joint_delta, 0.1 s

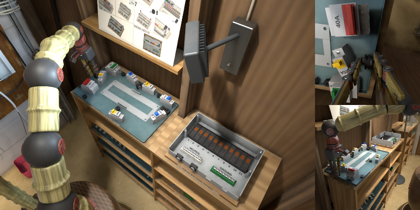R joints -38 33 17 60 -7 69 34, 630 423 40, 9 -8 -99, -10 99 -9, 31. Torso joints 12. Base. Camera 65 -386 919, 51 35 -79, 55 -84 -1

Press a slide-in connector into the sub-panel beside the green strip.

R499501500499500500501469 B500500500
